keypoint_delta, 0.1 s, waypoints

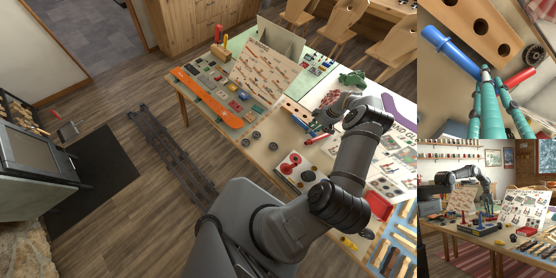R 639 787 443, 8 100 6, 81 -10 57, 36. Base. Camera 827, 0 90 43, 100 0 0

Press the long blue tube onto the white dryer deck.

R489442470526486441502497418 B500500500
